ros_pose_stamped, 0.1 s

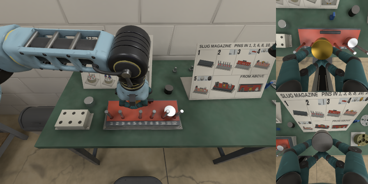R 469 -478 350, 28 0 -96, 0 -100 0, 42, tips 18 -28 130, 19 30 131, -19 5 130, -19 -4 130. L 364 12 224, 24 1 -97, 1 -100 0, 42, tips 18 29 130, 19 -29 131, -19 -5 130, -19 4 130. Base. Head 0 50. Camera 132 -3 551, 64 0 -77, 0 -100 0
right_pose: {position: {x: 0.4685, y: -0.4776, z: 0.3496}, orientation: {x: 0.990, y: 0.001, z: 0.140, w: 0.000}}
right_gripper: {position: 0.0424}
right_thumb: {thumb_x: 0.0181, thumb_y: -0.0285, thumb_z: 0.1299}
right_index: {index_x: 0.0186, index_y: 0.0301, index_z: 0.1308}
right_middle: {middle_x: -0.0186, middle_y: 0.0045, middle_z: 0.1295}
right_ring: {ring_x: -0.0186, ring_y: -0.0044, ring_z: 0.1296}
left_pose: {position: {x: 0.3643, y: 0.0119, z: 0.2235}, orientation: {x: -0.993, y: -0.004, z: -0.122, w: 0.003}}
left_gripper: {position: 0.0422}
left_thumb: {thumb_x: 0.0181, thumb_y: 0.0291, thumb_z: 0.1300}
left_index: {index_x: 0.0186, index_y: -0.0292, index_z: 0.1308}
left_middle: {middle_x: -0.0186, middle_y: -0.0046, middle_z: 0.1298}
left_ring: {ring_x: -0.0186, ring_y: 0.0043, ring_z: 0.1300}
base: {forward: 0.0000, left: 0.0000, turn_left: 0.000}
head: {pan: 0.000, tilt: 0.872}

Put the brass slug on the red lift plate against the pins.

right_pose: {position: {x: 0.4674, y: -0.4777, z: 0.3515}, orientation: {x: 0.990, y: 0.001, z: 0.142, w: 0.000}}
right_gripper: {position: 0.0277}
right_thumb: {thumb_x: 0.0183, thumb_y: 0.0046, thumb_z: 0.1169}
right_index: {index_x: 0.0166, index_y: -0.0209, index_z: 0.0988}
right_middle: {middle_x: -0.0186, middle_y: -0.0354, middle_z: 0.0916}
right_ring: {ring_x: -0.0186, ring_y: 0.0364, ring_z: 0.0917}
left_pose: {position: {x: 0.3486, y: -0.0328, z: 0.2192}, orientation: {x: -0.991, y: -0.005, z: -0.136, w: -0.001}}
left_gripper: {position: 0.0272}
left_thumb: {thumb_x: 0.0184, thumb_y: -0.0042, thumb_z: 0.1157}
left_index: {index_x: 0.0186, index_y: 0.0218, index_z: 0.1007}
left_middle: {middle_x: -0.0186, middle_y: 0.0360, middle_z: 0.0920}
left_ring: {ring_x: -0.0186, ring_y: -0.0359, ring_z: 0.0915}
base: {forward: 0.0000, left: 0.0002, turn_left: 0.000}
